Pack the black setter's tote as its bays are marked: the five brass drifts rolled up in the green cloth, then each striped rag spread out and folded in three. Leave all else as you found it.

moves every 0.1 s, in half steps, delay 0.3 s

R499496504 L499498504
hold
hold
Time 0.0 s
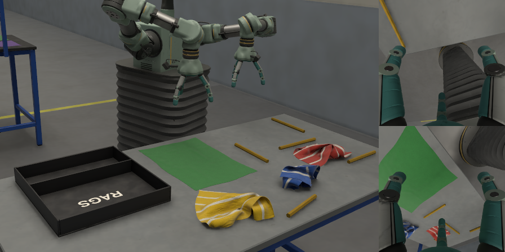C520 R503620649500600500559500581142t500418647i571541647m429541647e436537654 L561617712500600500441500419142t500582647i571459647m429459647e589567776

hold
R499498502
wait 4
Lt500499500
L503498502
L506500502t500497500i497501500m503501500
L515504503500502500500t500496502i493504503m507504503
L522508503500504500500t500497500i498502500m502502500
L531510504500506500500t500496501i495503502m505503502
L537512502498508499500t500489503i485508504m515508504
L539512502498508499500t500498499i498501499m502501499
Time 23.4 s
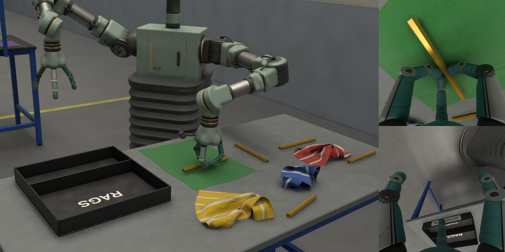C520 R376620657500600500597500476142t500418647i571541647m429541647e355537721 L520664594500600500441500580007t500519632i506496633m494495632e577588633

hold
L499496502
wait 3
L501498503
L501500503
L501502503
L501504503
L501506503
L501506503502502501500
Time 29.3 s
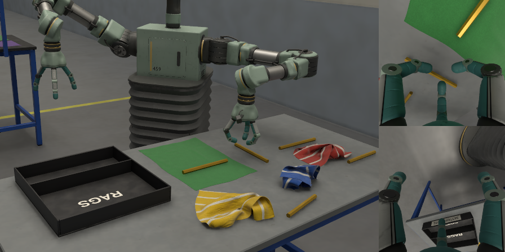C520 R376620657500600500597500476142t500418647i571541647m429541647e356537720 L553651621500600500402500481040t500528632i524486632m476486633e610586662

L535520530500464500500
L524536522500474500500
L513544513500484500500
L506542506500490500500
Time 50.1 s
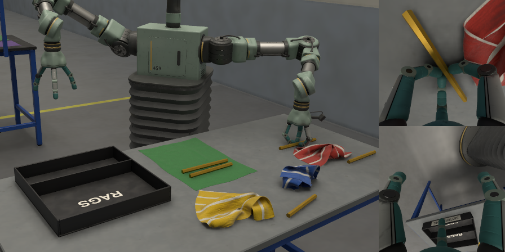C520 R376620657500600500597500476142t500418647i571541647m429541647e355537720 L611667658500600500556500417009t500522633i506496634m493496634e626582722

L502500501i494503498m507504498
Lt500494498i494503495m506503495
Lt500493497i493503494m507503494
Lt500492497i492504493m508504493
L501500503i492504494m508504494
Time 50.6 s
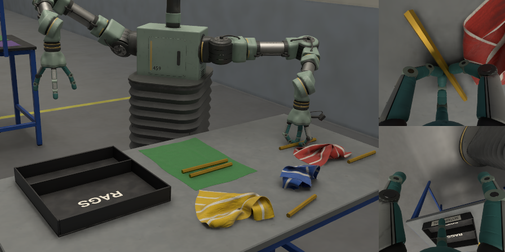C520 R376620657500600500597500476142t500418647i571541647m429541647e355537720 L611666658500600500556500417008t500523633i506498635m494497635e626582722

hold
hold
hold
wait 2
L501496503
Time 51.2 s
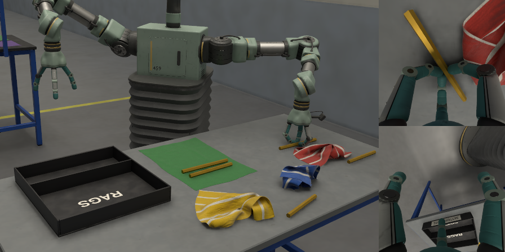C520 R376620657500600500597500476142t500418647i571541647m429541647e355537720 L611667658500600499556500417007t500521633i506497635m494496635e626582722

L499492502
L499486502
L499480502
L499474502
L499472502501500498500t500494497i491505493m509505493
L499474502i490505492
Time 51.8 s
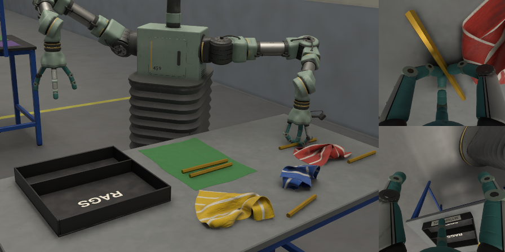C520 R376620657500600500597500476142t500418647i571541647m429541647e355537720 L611666658500600500556500417007t500520633i506497635m494497635e626582722

L499478502t500493496i489505492m510506492
Lt500492496i488506491m511506491
Lt500492495i488506490
Lt500491495i488507490m512507490
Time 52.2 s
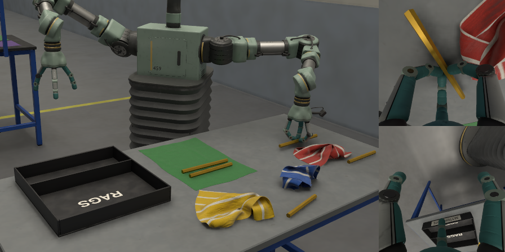C520 R376620657500600500597500476142t500418647i571541647m429541647e355537720 L611662658500600500556500417006t500520633i506497635m494497635e626581723

Li487507489
Lt500490494i486508488m513508489
hold
L498494503
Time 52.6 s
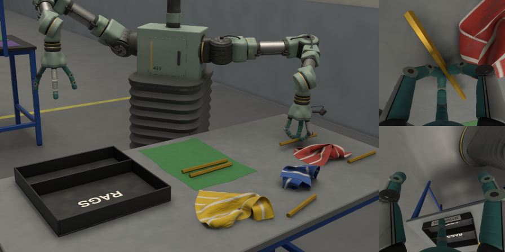C520 R376620657500600500597500476142t500418647i571541647m429541647e355537720 L611661658500600500556500417006t500520633i505497635m494497634e626581723

L494492501
L488488500
L482484495500498500500
L470476490
L458470484e503508478
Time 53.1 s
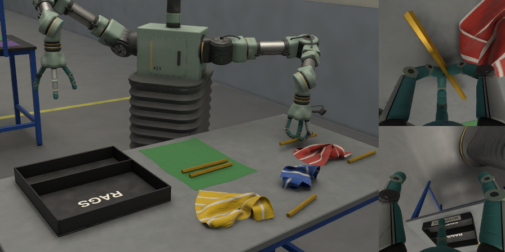C520 R376620657500600500597500476142t500418647i571541647m429541647e355537720 L611661658500600500556500417005t500520633i505497635m494497634e626580723

L444470476499500502500
L433474464
L423482453
L417488444
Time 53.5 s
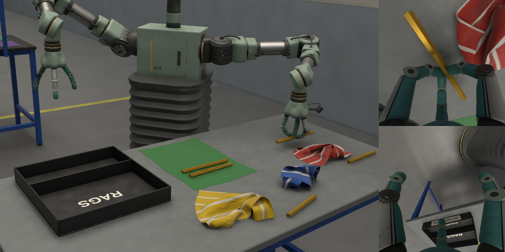C520 R376620657500600500597500476142t500418647i571541647m429541647e356537720 L605657655500600500557500418005t500520633i505497635m494497634e626581720

L414494442
L413496439
L412496438
L410496437
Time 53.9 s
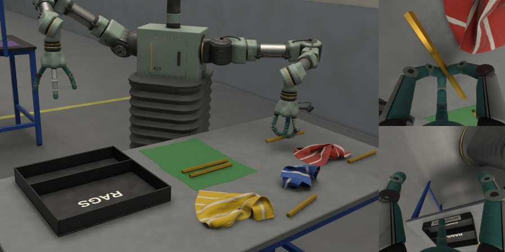C520 R376620657500600500597500476142t500418647i571541647m429541647e356537720 L594655648500600500557500418005t500520633i505497635m494497634e627583711

L408496436
L407498435
L403496432498498499500
L403496432
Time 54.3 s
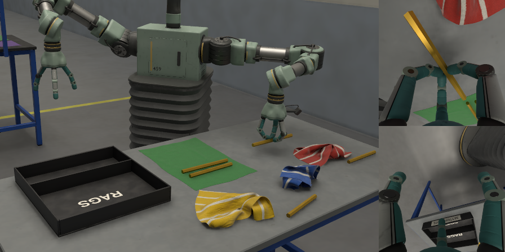C520 R376620657500600500597500476142t500418647i571541647m429541647e356537720 L580655637500600500557500418005t500520633i505497635m494497634e624586694

L403496432e439516384
L405496433e435512391
L407496435
L410496437
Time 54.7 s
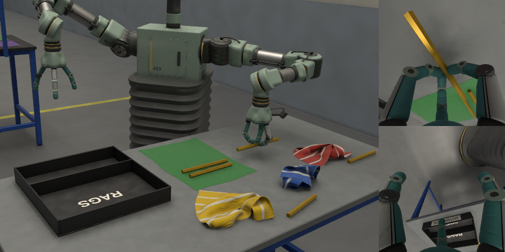C520 R376620657500600500597500476142t500418647i571541647m429541647e356537720 L564655626500600500558500418005t500520633i505497635m494497634e618590675

L412496438
L415496440
L417496441
L420496443
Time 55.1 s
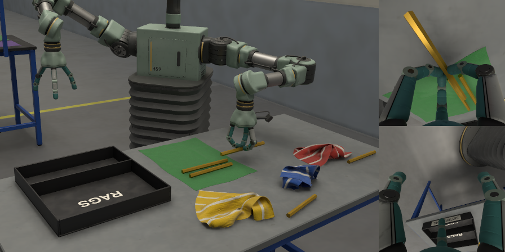C520 R376620657500600500597500476142t500418647i571541647m429541647e356537720 L547656614500600500558500418005t500520633i505497635m494497634e605592655

L422496444
L423500445
L431506453
L442514460
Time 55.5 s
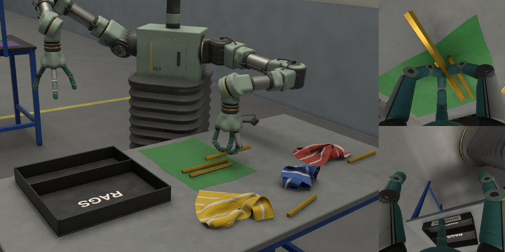C520 R376620657500600500597500476142t500418647i571541647m429541647e356537721 L536656605500600500558500418005t500520633i505497635m494497634e596594646

L456518472
L468516479
L478512486
L485508490
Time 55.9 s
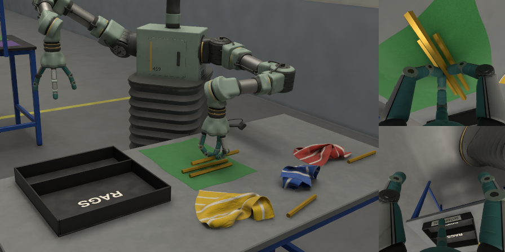C520 R376620657500600500597500476142t500418647i571541647m429541647e356537721 L525657597500600500558500418005t500520633i505497635m494497634e584595637

L492504495
hold
hold
hold
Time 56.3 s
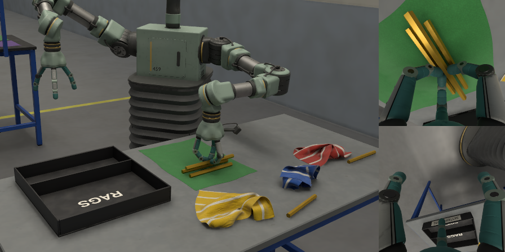C520 R376620657500600500597500476142t500418647i571541647m429541647e355537721 L521660594500600500558500418005t500520633i505497635m494497634e579597635

hold
hold
hold
L503496502
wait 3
L501496503
L501498503
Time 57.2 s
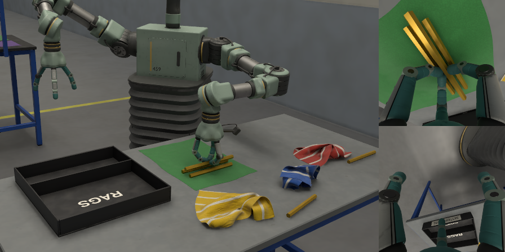C520 R376620657500600500597500476142t500418647i571541647m429541647e355537721 L521660594500600500558500418005t500520633i505497635m494497634e579597634

hold
L501502506
L501502506
L500504507
L501504506
L501506506
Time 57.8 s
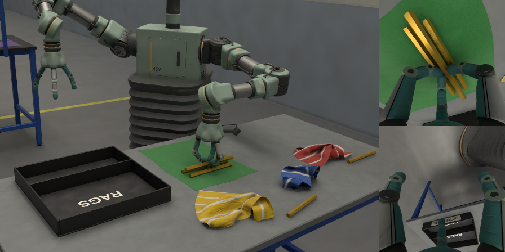C520 R376620657500600500597500476142t500418647i571541647m429541647e355537721 L521661594500600500558500418005t500520633i505497635m494497634e579597634

L501506506
L499504504
L499502504
hold
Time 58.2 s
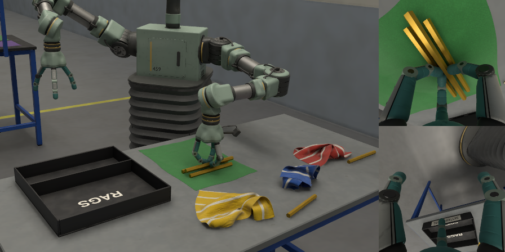C520 R376620657500600500597500476142t500418647i571541647m429541647e355537721 L521662595500600500558500418005t500520633i505497635m494497634e579598635

hold
hold
Li487508488
Lt500492496i492504492m508504492
Lt500496498i503498496m497499496
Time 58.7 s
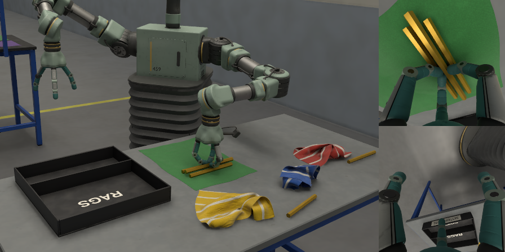C520 R376620657500600500597500476142t500418647i571541647m429541647e355537721 L521663595500600500558500418005t500520633i505497635m494497634e579599635

Lt500499499i510494498m490495498
Li510495499m490495499
Li509496501m491496501
hold
Li502499500m498499500
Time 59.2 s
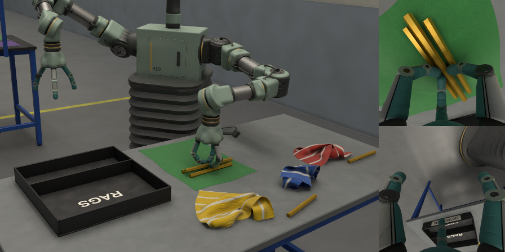C520 R376620657500600500597500476142t500418647i571541647m429541647e355537721 L521663595500600500558500418013t500519633i510493632m489493632e579599635

hold
Lm501500500
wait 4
L501492503
L501484503t500501500m499500500
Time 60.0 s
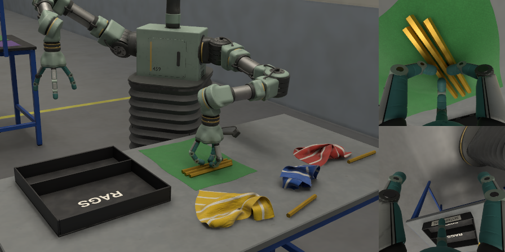C520 R376620657500600500597500476142t500418647i571541647m429541647e356537721 L521663595500600500558500418021t500519632i516490633m484490633e579599635

L502468501
L502454501t500502500i502499500m498499500
L503438502
L509428504502500501500t500502500
L531430511
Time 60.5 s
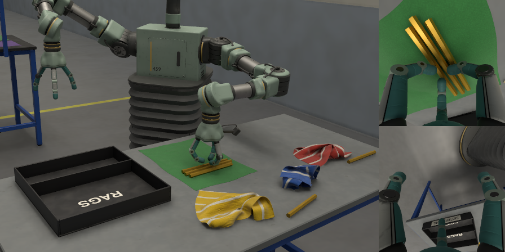C520 R376620657500600500597500476142t500418647i571541647m429541647e356537721 L521660595500600500558500418022t500519632i516490633m483490633e579598635

L558442517
L585460524
L599476528
L608486532
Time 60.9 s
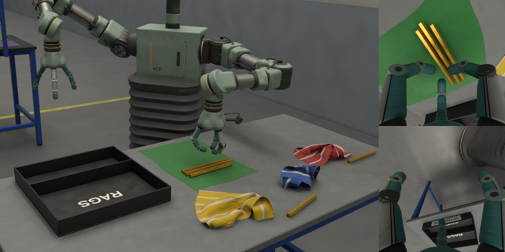C520 R376620657500600500597500476142t500418647i571541647m429541647e356537721 L525649596500600500558500418026t500521632i518489633m482489633e583590636

L612490533i501500500m499500500
L615490532
L617492533500498500500
L619492534
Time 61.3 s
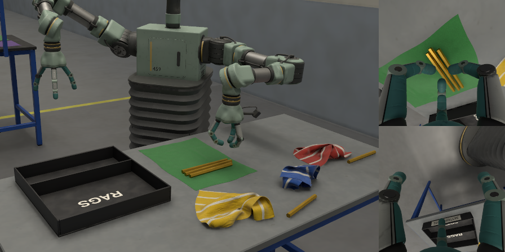C520 R376620657500600500597500476142t500418647i571541647m429541647e355537721 L539646600499600500558500418026t500522632i518489633m482489633e592589643

L620490535t500501500m499499500
L622490536
L625490536
L627490535
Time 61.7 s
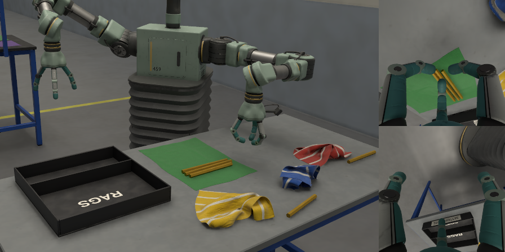C520 R376620657500600500597500476142t500418647i571541647m429541647e355537721 L560645606499600500558501419028t500522632i519489633m481489633e608587658

L627490535i501499500
L629490536500498500500
L629490536
L629488536
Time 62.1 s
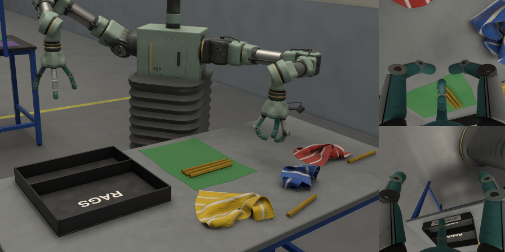C520 R376620657500600500597500476142t500418647i571541647m429541647e356537720 L578644610499600500558501419029t500523632i519489633m480489633e615587669

L628488538t500501500i501499500m499499500
L628490538
L626490537499498497500
L626490537
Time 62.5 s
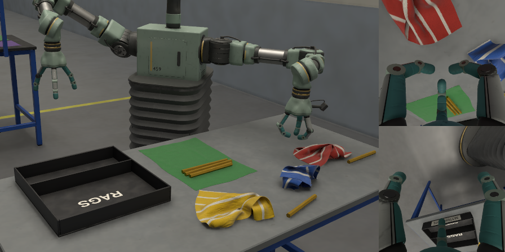C520 R376620657500600500597500476142t500418647i571541647m429541647e356537720 L602642616499600500559501419030t500523632i520488633m480488633e622587684

L625490536t500501501m499500500
L625490536
L625494536t500501500
L622500532
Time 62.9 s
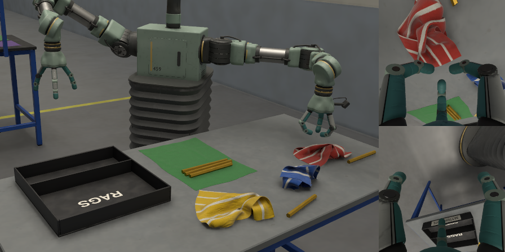C520 R376620657500600500597500476142t500418647i571541647m429541647e356537720 L623641622499600500560500420032t500524632i521488633m479488633e624586693

L623510527
L618524520
L613534514
L602542512
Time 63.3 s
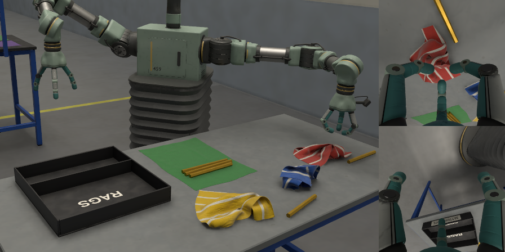C520 R376619657500600500597500476142t500418647i571541647m429541647e356537720 L644642627499600500560501420033t500525633i521488633m479488633e625586695

L592544509
L568550509
L543554507498498499500
L521554504
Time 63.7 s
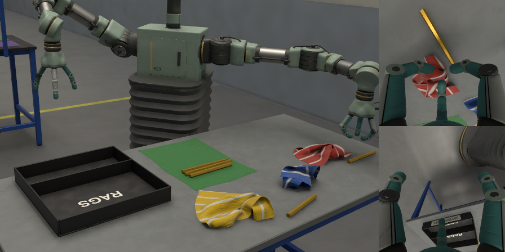C520 R376620657500600500597500476142t500418647i571541647m429541647e356537720 L661648629499600501560501420033t500525633i521488633m479488633e623587687

L508548503
L502536504
L498522503
L498510503
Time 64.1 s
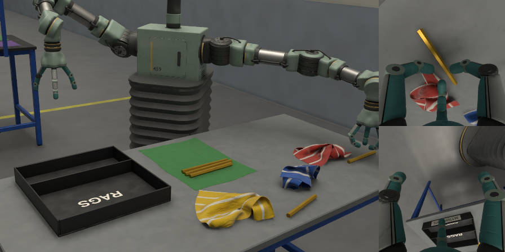C520 R376620657500600500597500476142t500418647i571541647m429541647e356537720 L667657629499600500560501420033t500525633i521488633m479488633e621589682

hold
hold
hold
hold
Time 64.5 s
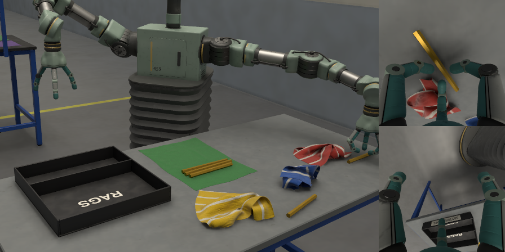C520 R376620657500600500597500476142t500418647i571541647m429541647e355537720 L667661629499600500560500420033t500525633i521488633m479488633e620591681

hold
hold
L496496502
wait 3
L496500502
L495504504
L494510506
L495516508
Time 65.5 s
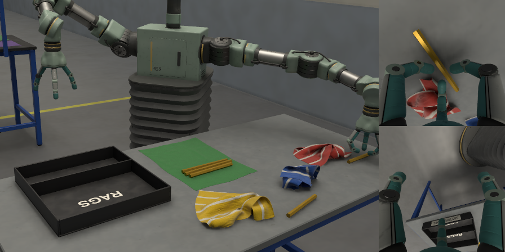C520 R376620657500600500597500476142t500418647i571541647m429541647e356537720 L667661629499600500560500420033t500525633i521488633m479488633e620590681

L495520508501498498500
L493522510
L493518507
L494512506
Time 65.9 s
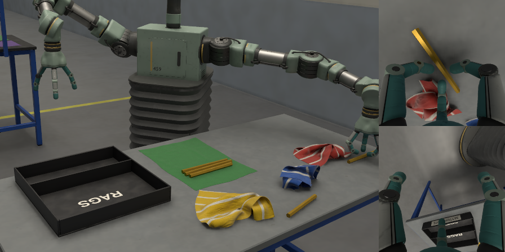C520 R376620657500600500597500476142t500418647i571541647m429541647e356537720 L666663629499600500560500420033t500525633i521488633m479488633e621591682

hold
hold
hold
hold
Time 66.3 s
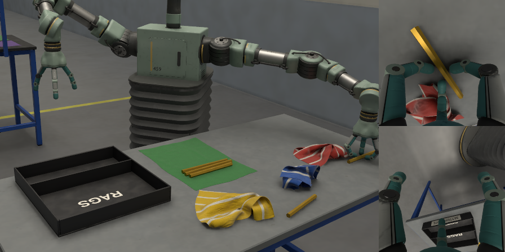C520 R376620657500600500597500476142t500418647i571541647m429541647e356537720 L665666630500600501561500421033t500525633i521488633m479488633e621591683

hold
L498498503
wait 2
L499498502t500495500i496503500m505502500
hold
Lt500495500i496503500m505502500
Lt500497500i495503500m504503500
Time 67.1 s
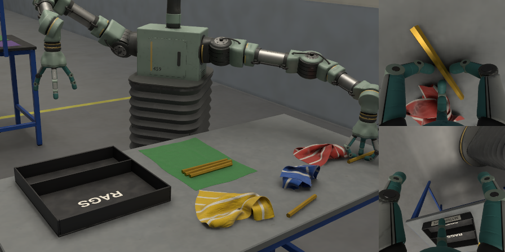C520 R376620657500600500597500476142t500418647i571541647m429541647e356537720 L665667631500600501561500421033t500525633i521488633m479488633e621591683

Lt500497500m504503500
L498500503t500502500i495502500m504503500
Li495503500m504503500
L498498503m505503500
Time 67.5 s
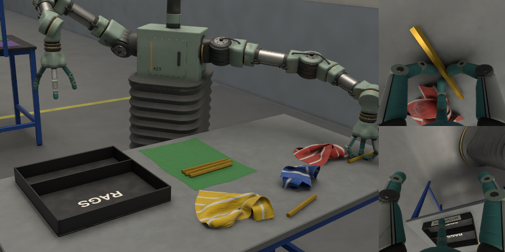C520 R376620657500600500597500476142t500418647i571541647m429541647e356537720 L665667630500600501561500421020t500519633i516491633m485491633e621591683

Li496503500
Li496503500m504503500
Li495503500m505503500
hold
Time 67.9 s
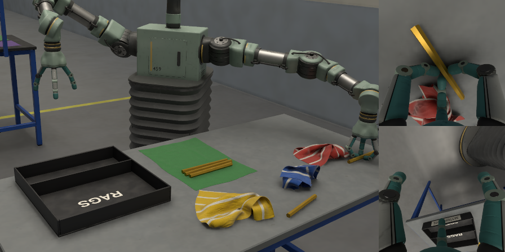C520 R376620657500600500597500476142t500418647i571541647m429541647e356537720 L665667631500600501561500421015t500521633i511494633m489494633e621591683

Li495503500m505503500
Lt500496499i498502498m502502498
Lt500492497i494504494m506504494
Lt500489495i490506491m510506491
Lt500490495i490506491m510506491
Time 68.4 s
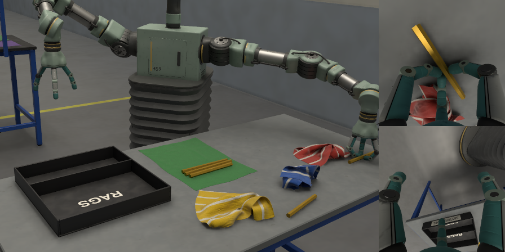C520 R376620657500600500597500476142t500418647i571541647m429541647e356537720 L665667631500600501561500421009t500522633i507496634m493496634e621591683

hold
L499498502
hold
hold
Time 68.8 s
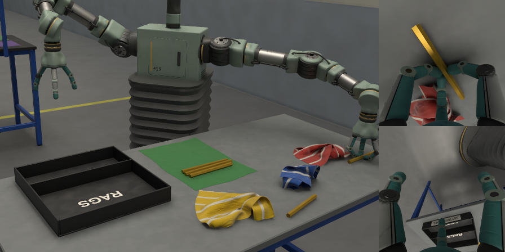C520 R376620657500600500597500476142t500418647i571541647m429541647e356537720 L665667631500600501561500421008t500520632i507496633m493495633e621591683

hold
L499494502
L499492502
L499486502t500493496i491505492m509506492
L498482503t500496498i495503496m505504496
L498478503i497503497m503503497
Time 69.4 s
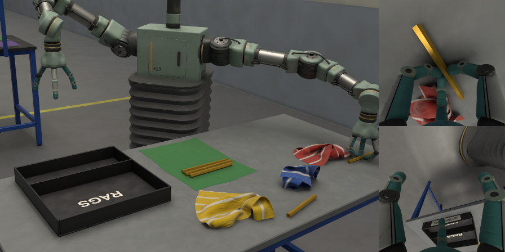C520 R376620657500600500597500476142t500418647i571541647m429541647e356537720 L665667631500600501561500421008t500520632i507496633m493495633e621591683

L498474503498500499500t500497499
L498474503
L498474503i496503497
L499478502t500497498
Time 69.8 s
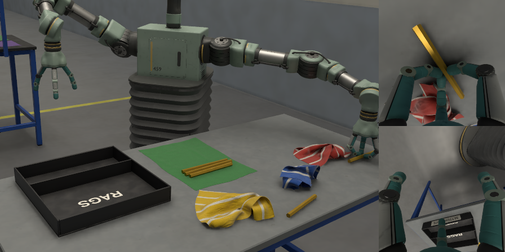C520 R376619657500600500597500476142t500418647i571541647m429541647e356537720 L665665630500600501561501421006t500519632i506496632m494496632e621591683

L499482502
hold
hold
hold
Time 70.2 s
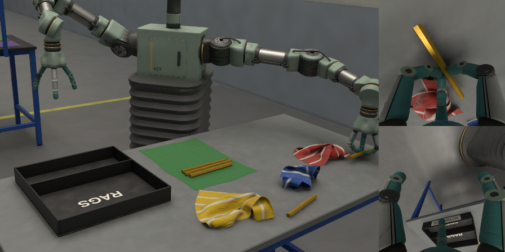C520 R376620657500600500597500476142t500418647i571541647m429541647e356537720 L665662631500600500561500421007t500519633i506496632m494496632e622589685

hold
L498490503
L498484503
L498472503
L498462503
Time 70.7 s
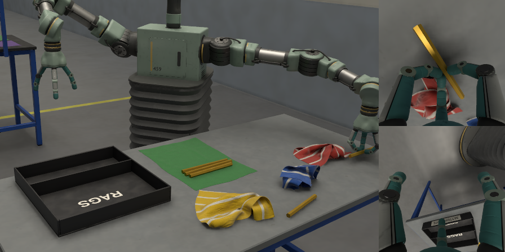C520 R376620657500600500597500476142t500418647i571541647m429541647e356537720 L665661630500600500561500421007t500519632i506496632m494496632e622589685

L497446505499502502500
L495434504
L482426502
L465426499
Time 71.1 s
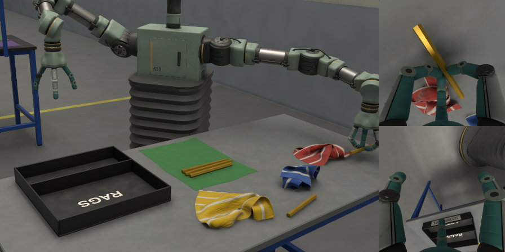C520 R376620657500600500597500476142t500418647i571541647m429541647e356537720 L665657631500600500561500421007t500519632i506496632m494496632e622589686

L439442491
L416462486
L400480481
L392490480
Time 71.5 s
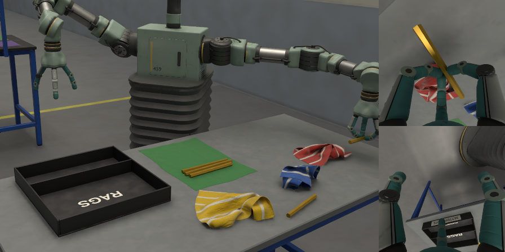C520 R376619657500600500597500476142t500418647i571541647m429541647e356537720 L661645630500600500560500420007t500519632i506496632m494496632e624586690

L387494479
L384496477
L382496476
L379498476
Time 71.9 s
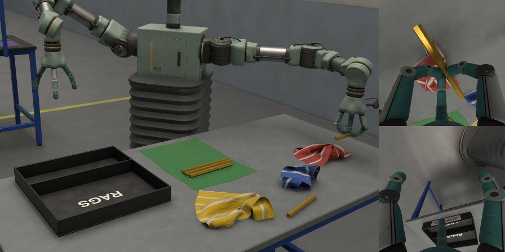C520 R376620657500600500597500476142t500418647i571541647m429541647e356537720 L647643627500600500560500420007t500519632i506496632m494496632e624585694

L379498476
L377498477
L375496476
L373496475
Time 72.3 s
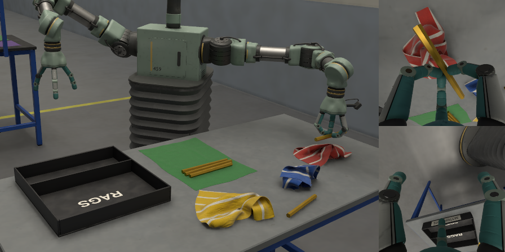C520 R376620657500600500597500476142t500418647i571541647m429541647e356537720 L628643623500600500560500420007t500519632i506496632m494496632e624585694

L370496473500502500500
L369496474
L369496474
L370496473e469510423
